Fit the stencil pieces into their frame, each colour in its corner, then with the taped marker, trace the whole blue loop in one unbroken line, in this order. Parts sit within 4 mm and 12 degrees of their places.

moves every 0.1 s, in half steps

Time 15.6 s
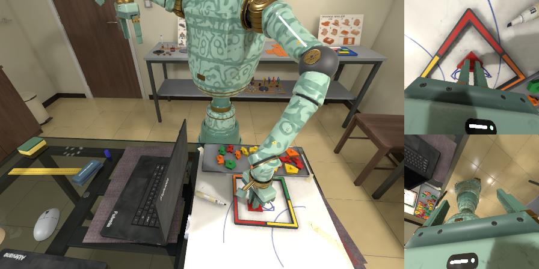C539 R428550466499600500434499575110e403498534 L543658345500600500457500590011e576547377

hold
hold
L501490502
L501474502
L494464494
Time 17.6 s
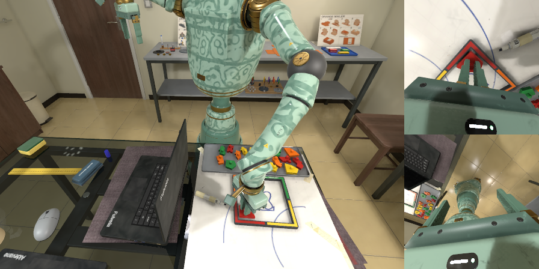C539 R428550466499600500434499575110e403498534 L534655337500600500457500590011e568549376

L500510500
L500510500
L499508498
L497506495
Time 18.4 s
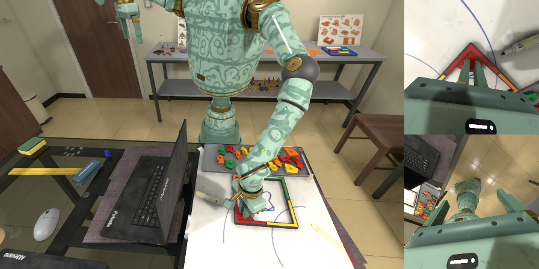C539 R428550466499600500434499575110e403498534 L533658336500600500457500590011e565552377

hold
hold
hold
L500500500500500500510
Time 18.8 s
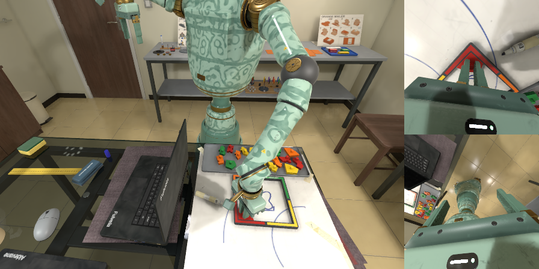C539 R428550466499600500434499575110e403498534 L533659336500600500457500590011e565553377

L500500500500500500508
hold
hold
L503488501
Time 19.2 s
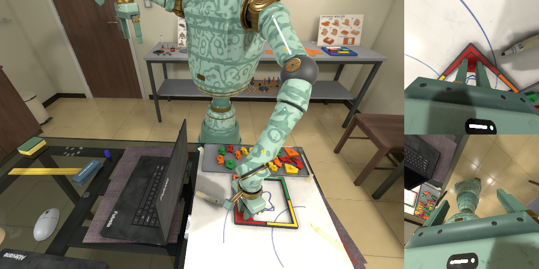C539 R428550466499600500434499575110e403498534 L533659336500600500457500590019e565553377

L503468501
L516448514500500500505e545452493
L543436539500502500500e576432498
L572448564500504500500e599438512
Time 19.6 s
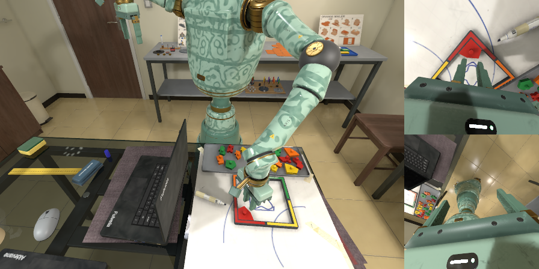C539 R428550466500600500434499575110e403498534 L539647341500600499458501591024e575543376

L591474583
L598496590502504499500
L602502592502504499500
L602502592503504501500
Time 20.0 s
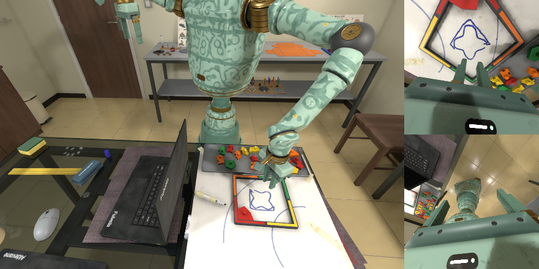C539 R428550466500600500434499575110e403498534 L560646360500600499460501592024e596535384

L604500593503504501500
L601502591500504500500
L598506590500504500500
L576514570
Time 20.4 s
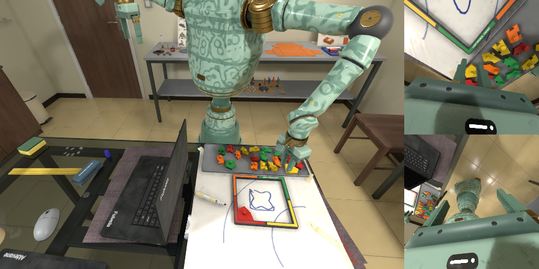C539 R428550466500600500434499575110e403498534 L581646379500600499463501593024e610528394

L546524540502502499500
L520524518
L507516507
hold
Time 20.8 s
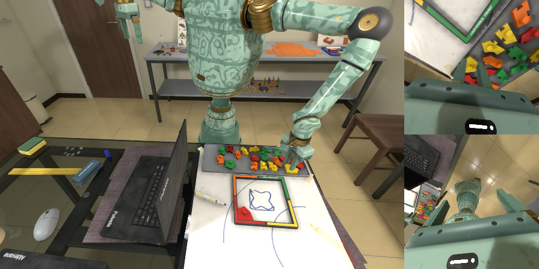C539 R428550466500600500434499575110e403498534 L585651383500600500463500593024e610529394

L501500502
hold
hold
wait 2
L514508508
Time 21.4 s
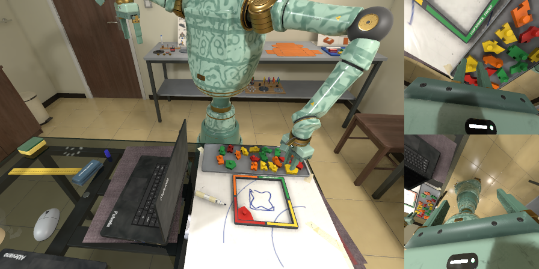C539 R428550466499600500434499575110e403498534 L585651383500600500463500593024e610529394

L526518512
L523522511
L511522507
L505518504
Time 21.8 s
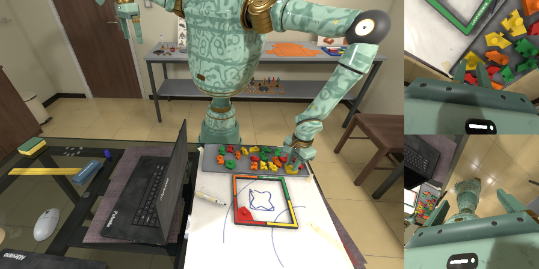C539 R428550466499600500434499575110e403498534 L589655385500600500463500593024e608531393

L501512502500500500483
L501506502
L500502500
hold
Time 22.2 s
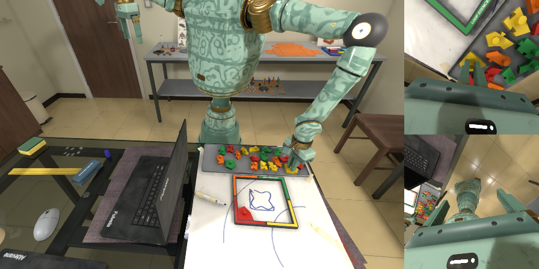C539 R428550466499600500434499575110e403498534 L589657385500600500463500593011e607532392

L500498500
L500480500
L497458495500496500500
Re500500500 L487442468500472500500e523464521
